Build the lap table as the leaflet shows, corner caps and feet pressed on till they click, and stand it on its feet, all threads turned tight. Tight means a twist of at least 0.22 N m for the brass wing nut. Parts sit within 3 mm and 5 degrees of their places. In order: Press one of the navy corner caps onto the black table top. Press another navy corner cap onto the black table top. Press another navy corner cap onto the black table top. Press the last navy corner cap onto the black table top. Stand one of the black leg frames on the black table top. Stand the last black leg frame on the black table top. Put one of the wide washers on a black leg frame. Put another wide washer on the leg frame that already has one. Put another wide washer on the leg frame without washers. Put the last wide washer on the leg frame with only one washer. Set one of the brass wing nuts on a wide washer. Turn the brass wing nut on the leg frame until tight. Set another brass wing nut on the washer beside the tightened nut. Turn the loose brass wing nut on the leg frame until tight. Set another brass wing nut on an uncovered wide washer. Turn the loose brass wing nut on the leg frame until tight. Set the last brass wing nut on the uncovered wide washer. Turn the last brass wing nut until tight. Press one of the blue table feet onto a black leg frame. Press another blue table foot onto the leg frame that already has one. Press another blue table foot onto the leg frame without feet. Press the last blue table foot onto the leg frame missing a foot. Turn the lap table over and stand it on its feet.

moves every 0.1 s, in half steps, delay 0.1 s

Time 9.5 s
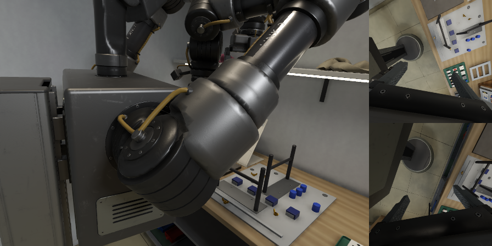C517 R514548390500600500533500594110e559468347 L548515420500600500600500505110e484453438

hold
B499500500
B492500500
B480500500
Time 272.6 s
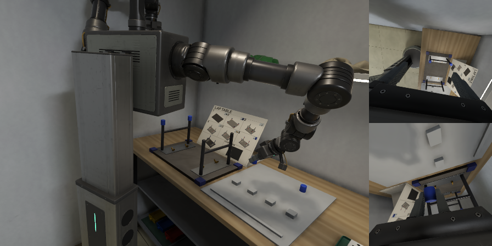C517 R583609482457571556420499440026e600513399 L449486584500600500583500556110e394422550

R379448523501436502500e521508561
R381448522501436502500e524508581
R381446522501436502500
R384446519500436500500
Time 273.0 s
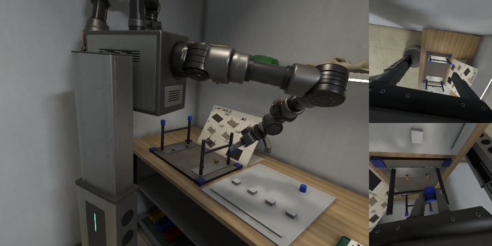C517 R558598486437570532454499411026e604514410 L449486584500600500583500556110e394421550

R388444517500436500500
R397448516500440500500
R414466513500448500500
R440486508502460499500
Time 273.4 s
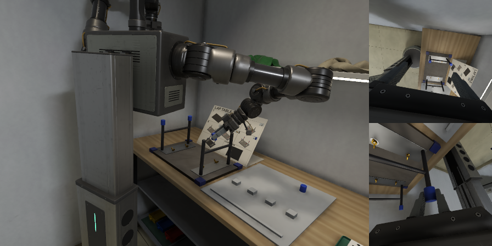C517 R535587490429570502497500400026e608516434 L449486584500600500583500556110e394422549

R468506503500476500500
R490520500500490500500
R499520498
R502510499
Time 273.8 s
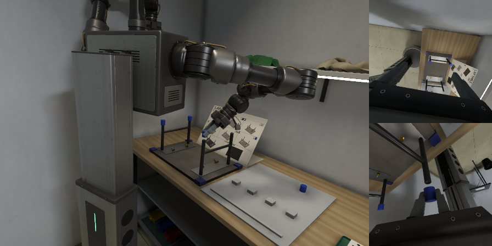C517 R527587492430571488517499401026e607518449 L448487585500600500583500556110e394422549

hold
hold
R498500501
hold
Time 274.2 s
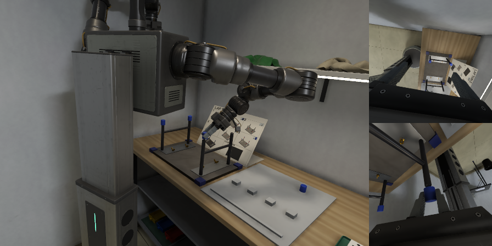C517 R527588491430571488517500401026e607519449 L449486584500600500583500556110e394422549

hold
hold
R500504500
R498508501
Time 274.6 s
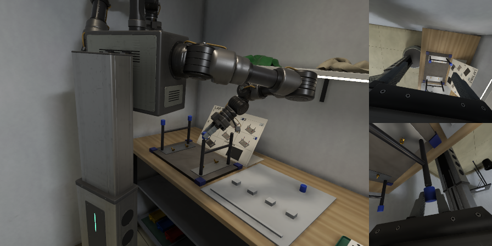C517 R527588492430571488517500401026e607519449 L449486584500600500583500556110e394422550

R496510501
R498510501
R500510500
R500510500
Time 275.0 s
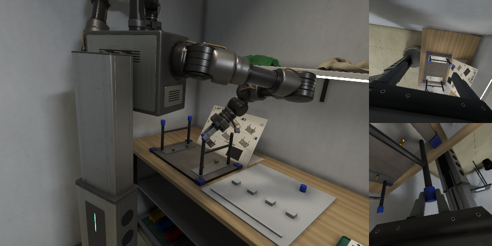C517 R527590492430571488517500401026e606520450 L449486584500600500583500556110e394422550

R502514499
R503516501
R503512501
R503512501
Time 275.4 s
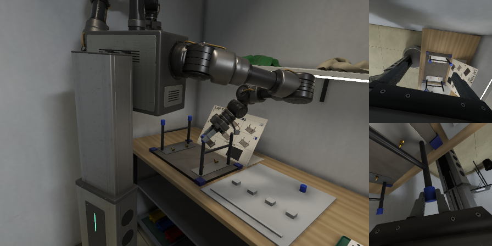C517 R527593492430571488517500401026e606522450 L448486584500600500583500556110e394422550

R503512501
R503512501e499500503
R503512501e499500503
R503512501e499502503
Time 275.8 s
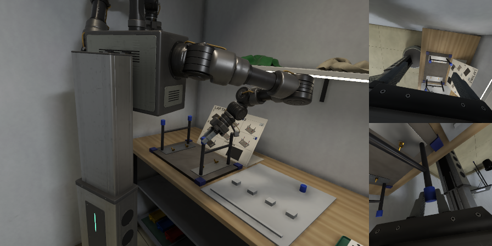C517 R527595492430570488517500401026e606523450 L448486584500600500583500556110e394422550

R503514501e499502503
R503518501e498506504
R503524501
R503528501
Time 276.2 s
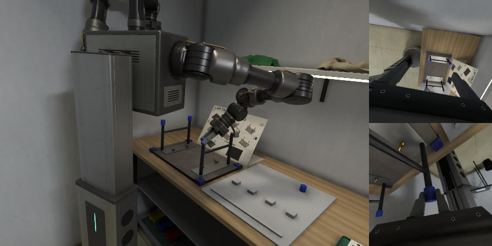C517 R526595492430570488517500401026e606522451 L448486584500600500583500556110e394421550

R503500501500500500500
hold
R503500501500500500500
hold
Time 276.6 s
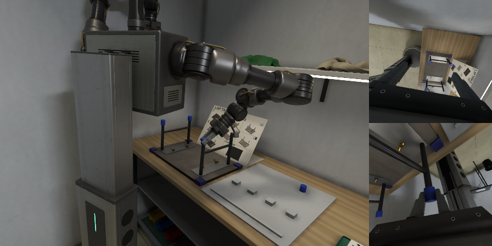C517 R526596492430570488517500401026e606523451 L448487584500600500583500556110e394422550

hold
hold
R503500501499500498514
R500496500
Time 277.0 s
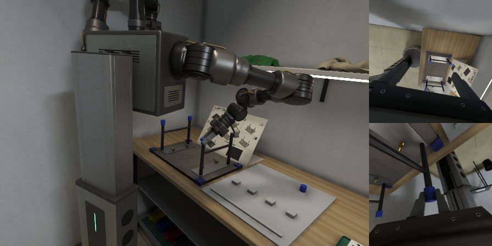C517 R526596492430570488517500401026e606523451 L448486584500600500583500556110e394422549

R500482500
R501466502500502500500
R506462501500508500500
R516468499500514500500
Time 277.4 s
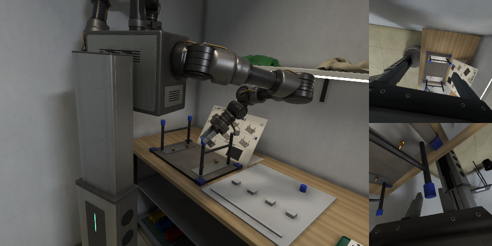C517 R527592492430571488517500401040e606521450 L449486584500600500583501556110e394421550

R544488496500528500500
R574510495498542501500
R599530492498552501500
R612538490498558501503
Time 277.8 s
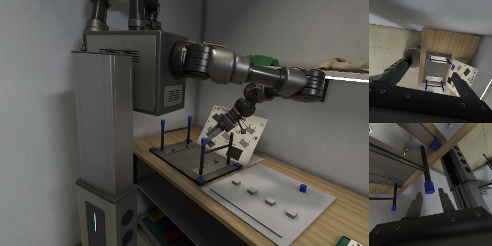C517 R535589491429571502497499400040e608518436 L448487585500600500583500556110e394422550

R620542490499562498500
R622540491499562498500
R622538491499562498500
R624538489499560498500
